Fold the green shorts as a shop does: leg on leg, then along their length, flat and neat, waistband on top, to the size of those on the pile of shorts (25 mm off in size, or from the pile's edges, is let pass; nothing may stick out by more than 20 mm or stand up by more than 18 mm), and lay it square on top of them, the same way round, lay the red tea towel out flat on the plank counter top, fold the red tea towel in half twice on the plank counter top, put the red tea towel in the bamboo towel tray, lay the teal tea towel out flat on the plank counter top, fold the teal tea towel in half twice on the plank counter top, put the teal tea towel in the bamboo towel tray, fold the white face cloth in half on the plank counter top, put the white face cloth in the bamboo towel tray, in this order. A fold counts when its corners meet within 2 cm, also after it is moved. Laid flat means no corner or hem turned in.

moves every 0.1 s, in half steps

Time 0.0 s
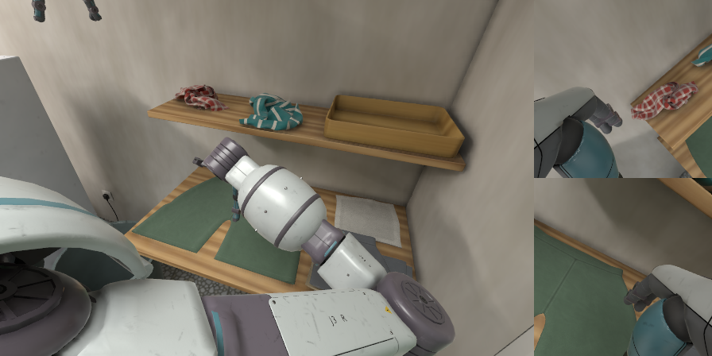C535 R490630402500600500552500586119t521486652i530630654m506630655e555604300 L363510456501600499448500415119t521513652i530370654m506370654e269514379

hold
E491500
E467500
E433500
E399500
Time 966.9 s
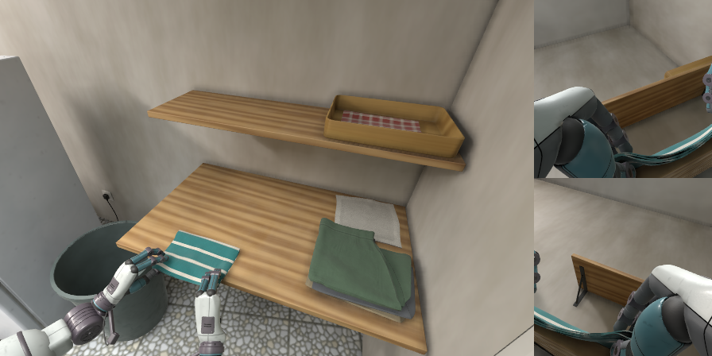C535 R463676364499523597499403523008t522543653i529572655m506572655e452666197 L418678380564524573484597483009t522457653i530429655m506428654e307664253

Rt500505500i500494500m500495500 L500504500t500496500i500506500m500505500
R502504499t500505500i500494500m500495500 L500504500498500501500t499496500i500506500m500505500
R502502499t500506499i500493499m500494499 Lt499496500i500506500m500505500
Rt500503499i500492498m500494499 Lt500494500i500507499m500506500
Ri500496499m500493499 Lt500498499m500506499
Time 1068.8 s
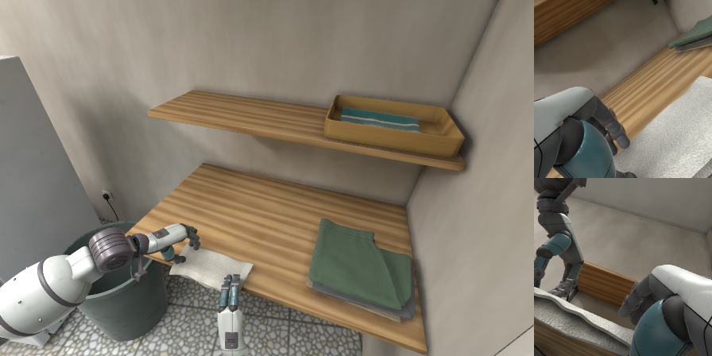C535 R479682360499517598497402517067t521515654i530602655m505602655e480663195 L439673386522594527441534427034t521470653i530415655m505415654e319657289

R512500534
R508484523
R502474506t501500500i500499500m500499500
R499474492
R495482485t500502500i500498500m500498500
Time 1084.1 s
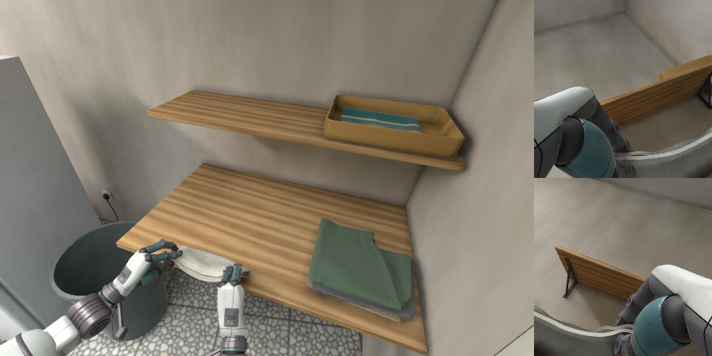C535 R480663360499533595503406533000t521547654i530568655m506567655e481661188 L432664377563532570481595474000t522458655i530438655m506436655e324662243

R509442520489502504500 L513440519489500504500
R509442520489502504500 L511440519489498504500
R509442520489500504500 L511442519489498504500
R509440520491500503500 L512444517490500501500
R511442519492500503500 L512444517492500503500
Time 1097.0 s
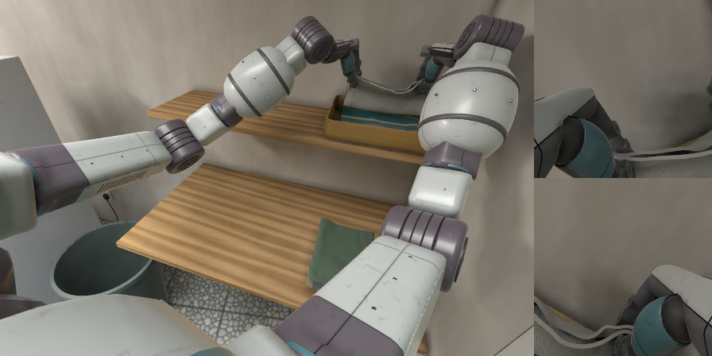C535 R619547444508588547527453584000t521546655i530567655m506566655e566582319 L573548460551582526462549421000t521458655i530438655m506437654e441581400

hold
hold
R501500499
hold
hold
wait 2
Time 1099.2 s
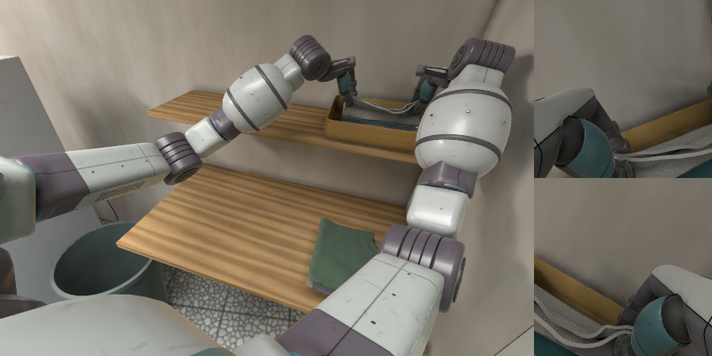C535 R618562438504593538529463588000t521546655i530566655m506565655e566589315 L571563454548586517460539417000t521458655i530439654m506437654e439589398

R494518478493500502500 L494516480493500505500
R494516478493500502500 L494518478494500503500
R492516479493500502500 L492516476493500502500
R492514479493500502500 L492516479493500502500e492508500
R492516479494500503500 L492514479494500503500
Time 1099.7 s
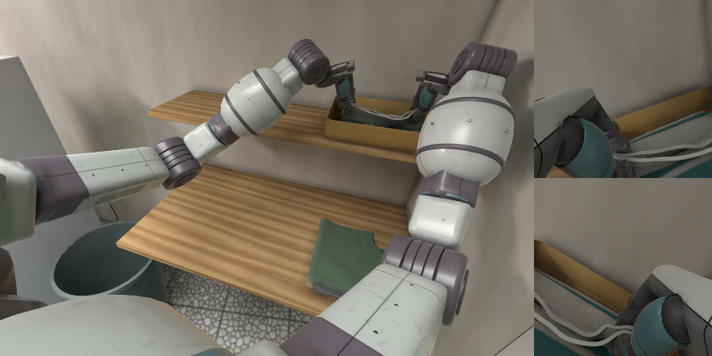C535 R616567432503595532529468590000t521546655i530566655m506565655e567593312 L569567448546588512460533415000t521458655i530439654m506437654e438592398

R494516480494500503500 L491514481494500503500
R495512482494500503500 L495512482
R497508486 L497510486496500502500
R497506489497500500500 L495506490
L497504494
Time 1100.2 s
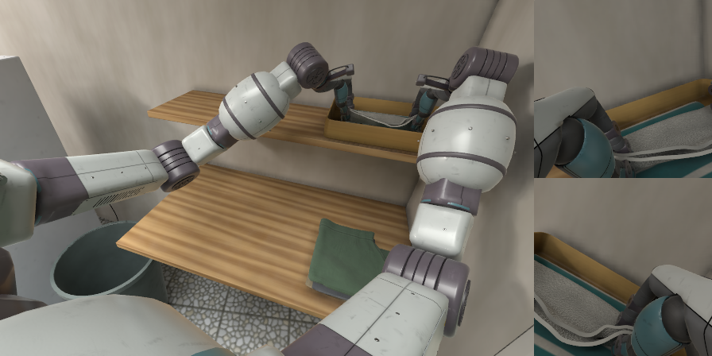C535 R614570428501596529529472591000t521546655i530566655m506565655e568596310 L567570444545589509460530413000t521458655i530439654m506437654e437594397

hold
R500500500499500501500
hold
hold
R498500496 L498500496
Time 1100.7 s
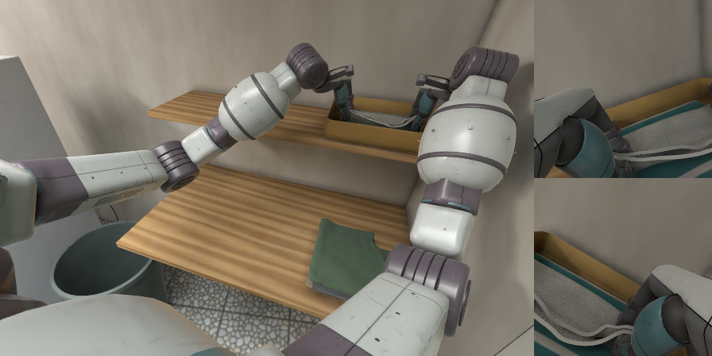C535 R614570428501596528530473592000t521546655i530566655m506565655e568596310 L567571444545589509459530413000t521458655i530439654m506437654e437595397

R498500493 L498500493
R497502492 L497500492
R498502493 L498500493
Rt502520493i500490496m500495498 L498500496t502477493i499506498m500503498
Rt501511496i500495498m500498499 L499500499497500500500t501485496i499502498m500500499
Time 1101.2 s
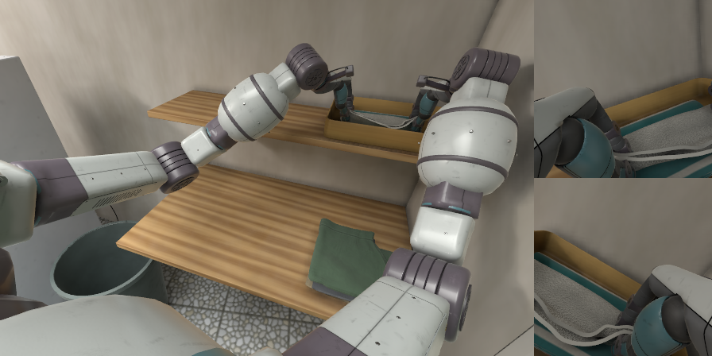C535 R614570426501596528530473591000t521546655i530566655m506565655e568597309 L567571442545589509459530414000t521458655i530438655m506437654e436595397

R500498500497500500500t500501499i500503500m500504500 L500500500496500502500t501495498i500493501m500494500
Rt500504499i499500500m500501500 L501498501t501492498i500493501m500498500
R500496500496500502500t500501499i500503500m500504500 L500496500497500500500t502494498i500490500m500495500
Rt500503498i500500499m500502499 L500498500497500500500t502492498i500492499m500498501
R499496499497500500500t500499498i500504499m500505499 L501498499496500502500t502496498i500491496m500495500
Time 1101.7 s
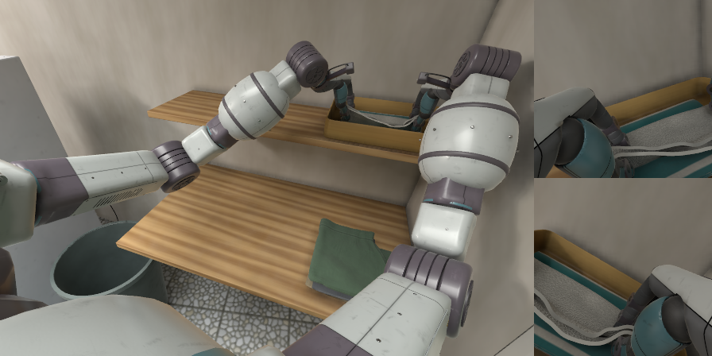C535 R614570426500597526530475592004t521545654i530570655m506570655e568595309 L567570442544589507459527413003t521454653i530429655m506430654e437594397

R499498499497500500500t500501498i500501499m500502499 L501498499t501497499i500494497m500497500
R499496499496500502500t500497499i500504499m500504500 L500496497496500502500t501503499i500493498m501494500
R500496497494500503500t501496500i500505500 L498496496496500502500t500506500i500498501
R497494492493500502500t500492500i500508500m500505500 L497494492493500502500t500510501i500498502m500495500
R495494487489500503500t500491501i500508501m500507501 L495494487490500505500t499511501i500497502m499493500
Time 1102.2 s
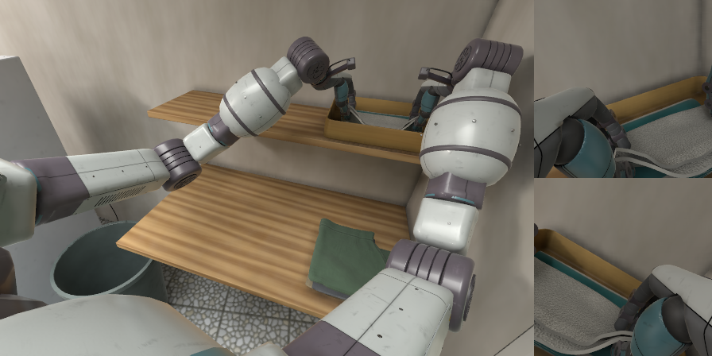C535 R613569425499598522530479593015t521541652i530577654m506575654e569593310 L567569441543590503459523412015t522457652i530421654m506423655e438593397

R495494487487500505500t500490501i500508501m500510501 L497494486487500505500t499512501i500494501m499491500
R497492489486500506500t500493501i500506501 L498494490486500506500i500494500m500493500
R498496493487500505500 L498498493487500505500t500505500
R498498496490500502500t500498500 L498496496492500503500
hold
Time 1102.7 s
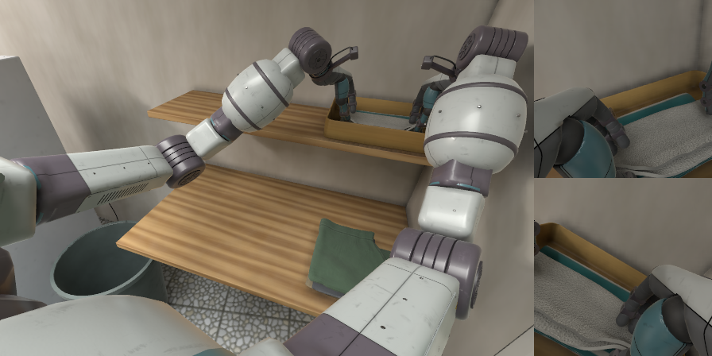C535 R612568422495599512531490595034t521531653i530585655m506585655e570587312 L566568438540592494458512410034t521469653i530414654m506414654e441590397

R499498499 L499498499497500500500
hold
hold
hold
hold
hold
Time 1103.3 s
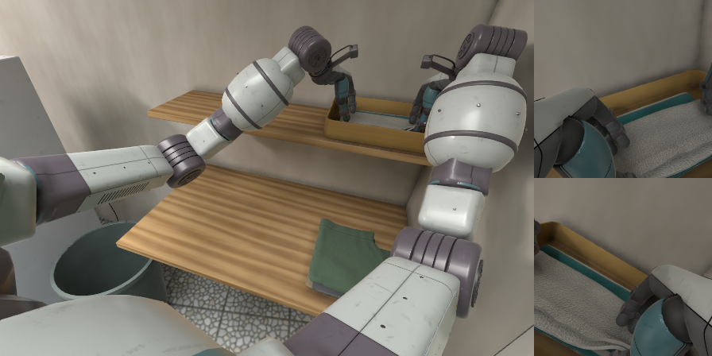C535 R612568422495599511531491595034t521531653i530585655m506585655e570587312 L566568438539592492458510410035t521470653i530414654m506414654e441590397

R499498501
hold
hold
hold
R500500497497500503500 L500500497499500501500
R498498493494500503500 L500498494494500503500
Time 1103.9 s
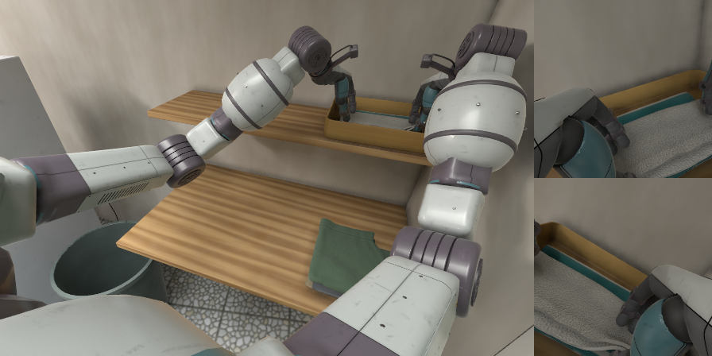C535 R612568422495599510531492595034t521531653i530585655m506585655e570587313 L566568438539592492458510410035t521470653i530414654m506414654e442590397

R497494492492500503500 L498496493492500503500e499482507
R498492493490500502500 L497492492492500503500
R498486496 L496486496e496480510
R497480497500500500500t500499500m500501499 L498482496t500501500m500499500e499484507
R500480497503500500500 L499478499501500499500
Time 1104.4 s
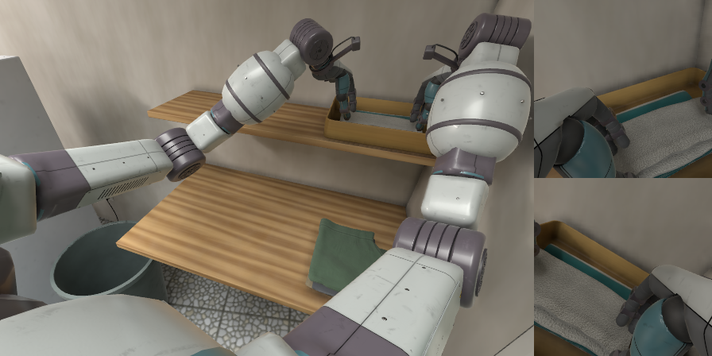C535 R611565420493600505531497595035t521530653i530585655m506586655e571583314 L565566436537592488458505409035t521470653i530414654m506414654e442586399

R500478497504500498500i500501500m500501500 L500478497504500498500
R500478497504500498500 L500478500507500498500
R500478500507500498500 L500480500507500498500i500499500
R500478500507500498500 L499478499506500497500
R500480500507500498500 L499480499506500497500
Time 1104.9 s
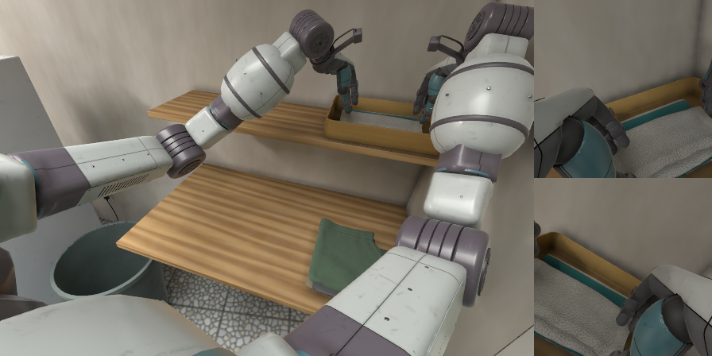C535 R611559420495599510531492595036t521530653i530586655m506587655e571582314 L565560436539592492458510410036t521470653i530413654m506413655e442584399

R499480499507500498500 L500478500507500498500
R499480499506500497500 L500480500507500498500
R499480499504500498500 L500480497
R500480500504500498500 L499480499504500498500
R500480500504500498500 L499478499504500498500
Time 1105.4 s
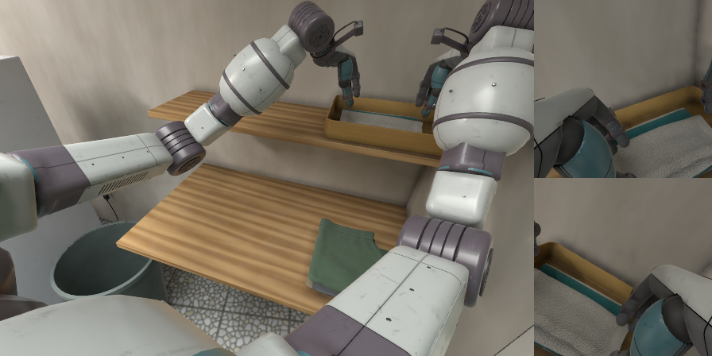C535 R611554420496599515531487594036t521530653i530586655m506587655e571581313 L565554436540591497459515410037t521470653i530413654m506413655e442582400

R499480499504500498500 L499480499504500498500
R500480497504500498500 L500482497504500498500
R500482497504500498500 L501484499504500498500
R500488497 L501488499
R500492500503500500500 L500490500501500499500
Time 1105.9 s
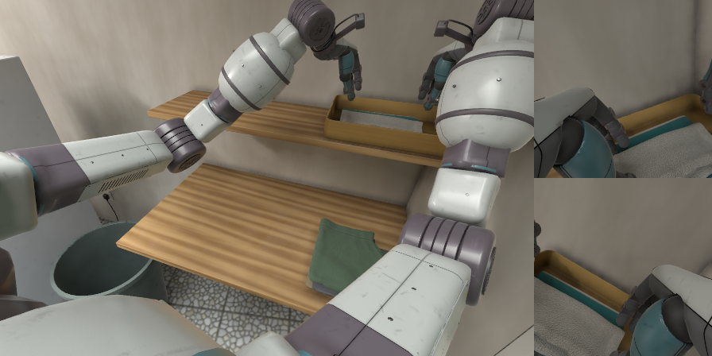C535 R611549419498598518530483594036t521530653i530586655m506587655e572580313 L565550435542591500459519411037t521470653i530413654m506413655e442580400

R500496500
hold
hold
hold
R497498497t500498500i500502500m500501500 L497498497503500500500t500502500i500499500m500499500
R494494495501500499500i500501500 L493494493i500498500m500498500
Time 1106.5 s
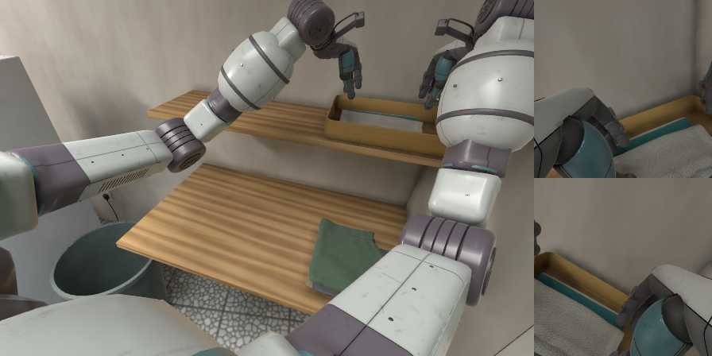C535 R611548419498598519530482594038t521529653i530587655m506587655e572580313 L565549435542591501459520411038t521471653i530413654m506413655e442580400

R490490490504500498500t500496500i500503500m500503500 L488490489504500498500t500503500i500497500m500497500e483492509
R487488488507500498500t501499500i500501500m500501500 L485488486504500498500i500499500m500498500e474488514
R484486485507500498500t501496500i500504500m500504500 L484486485507500498500t501504500i500496500m500496500
R480486484506500497500t500499500i500501500m500501500 L481486482507500498500t501502500i500499500m500499500
R481486482506500497500t500496500i500504500m500504500 L480486484507502498500t500504500i500496500m500496500
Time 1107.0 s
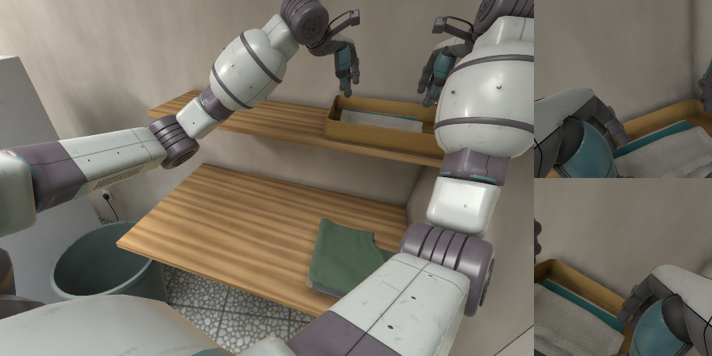C535 R607545416500597525530476592045t521525653i530591655m506591655e572584312 L560546432544590506459526412046t521475653i530409654m506409655e437579403

R481486482507500498500t500499500i500501500m500501500 L478486482506502497500t500502500i500499500m500499500
R481488482507498498500t500496500i500504500m500504500 L478486482506500497500t500505500i500496500m500496500
R478488482507498498500t500499500i500500499m500501499 L477486484507500498500t500501500i500499500m500499500
R478486482507500498500t500496500i500504499m500504499 L477486484507500498500t500504500i500496500m500496500
R477488481507500498500t500499500i500501500m500501500 L477488481507500498500t500501500i500499500m500499500
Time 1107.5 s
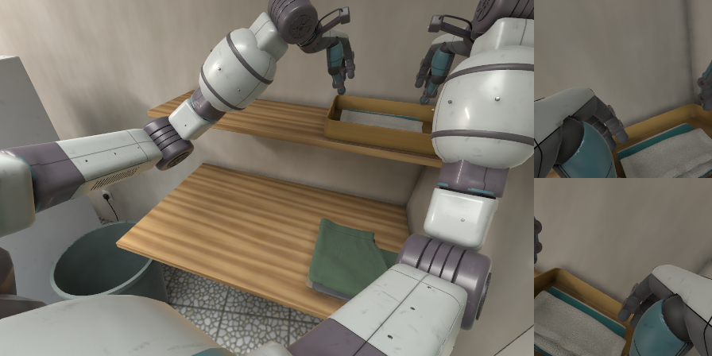C535 R602542412502595531529470591051t521522653i530594654m506594654e572589309 L555542428545588511460531414053t521479653i530405654m506405655e433580404

R477490481506500500500t500496500i500504500m500504500 L477490481507500498500t500504500i500496500m500496500
R479490481506500500500t500498500i500502500m500501500 L475492483507500498500t500501500i500499500m500499500
R478490482506500497500t500495500i500505500m500505500 L474492481507500498500t500504500i500496500m500496500e476502508
R477492481506500497500t500498500i500501500m500501500 L474492481506500497500t500501500i500499500m500499500
R474494481507500498500t500496500i500503500m500504500 L472492483506500497500t500504500i500496500m500496500
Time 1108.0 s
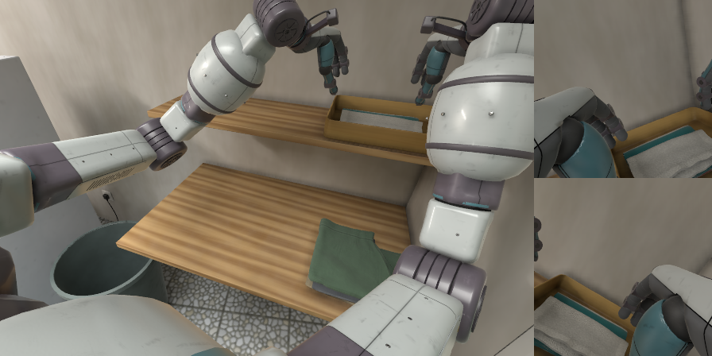C535 R595539407504593537529464589061t521517653i530599654m506599654e571594307 L548540423548586517461538416061t521483653i530401654m506401655e427582405

R475492480507500498500t500499500i500501500m500501500 L472492483507500498500t500501500i500499500m500499500
R475494480507500498500t500496500i500504500m500504500 L472492480507500498500t500504500i500496500m500496500
R475494480507500498500t500499500i500501500m500501500 L472492480507500498500t500501500i500499500m500499500
R474494481507500498500t500496500i500504500m500504500 L471494481507500498500t501504500i500496500m500496500
R471492481507500498500t501499500i500501500m500501500 L470494483507500498500t501501500i500499500m500499500
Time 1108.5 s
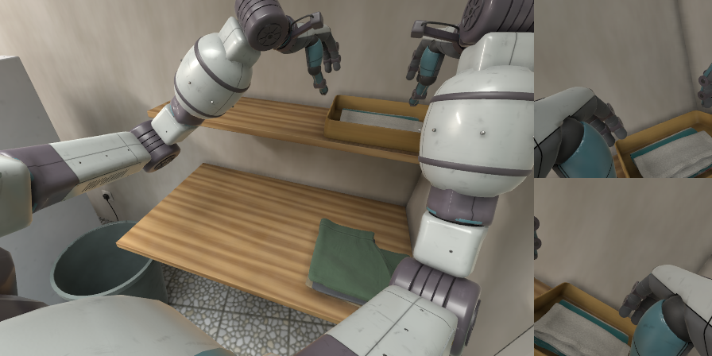C535 R589537402506590543528457586069t521514653i530603655m506603654e570599305 L541538418550584523462545419070t521487653i530397655m506397655e422584406

R471494481507498498500t501495500i500504500m500504500 L468496481507500498500t500504500i500496500m500496500
R471494478506498497500t500499500i500501500m500501500 L467496480507500498500t500501500i500499500m500499500
R471494478506500497500t500496500i500504500m500504500 L467494480507502498500t500504500i500496500m500496500
R471496478507500498500t500499500i500501500m500501500e487520499 L468494479507502498500t500501500i500499500m500499500e472500504
R470498480507500498500t500496500i500504500m500504500 L467496480507500498500t500505500i500496500m500496500e472500504
